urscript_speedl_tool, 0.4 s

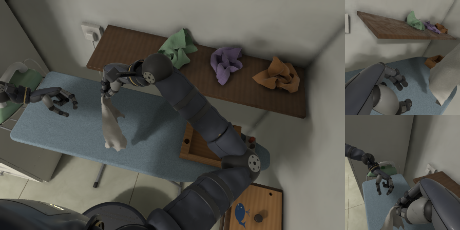R -156 586 374, -41 88 -25, -56 -3 83, 0, tips 14 42 125, 23 49 125, 5 49 127, -10 43 56, -22 42 51. L -334 784 424, 69 56 -46, -55 0 -83, 25, tips 15 -27 124, 24 -67 125, 7 -67 126, -10 -41 66, -21 -40 60. Base. Camera 1833, 6 88 47, 100 -7 0

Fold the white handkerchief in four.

speedl(in_tool([0.004, 0.001, 0.004, 0.29, -0.02, -0.53]), a=5) # right
rq_move(255) # right
set_thumb([0.000, 0.000, 0.000]) # right
set_index([0.000, 0.000, 0.000]) # right
set_middle([0.000, 0.000, 0.000]) # right
set_ring([0.000, 0.000, 0.000]) # right
set_little([0.000, 0.000, 0.000]) # right
speedl(in_tool([-0.002, -0.015, 0.008, -0.02, 0.02, 0.02]), a=5) # left
rq_move(189) # left
set_thumb([0.000, 0.000, 0.000]) # left
set_index([0.000, 0.000, 0.000]) # left
set_middle([0.000, 0.000, 0.000]) # left
set_ring([0.000, 0.000, 0.000]) # left
set_little([0.000, 0.000, 0.000]) # left
set_base([0.000, 0.000, 0.000])
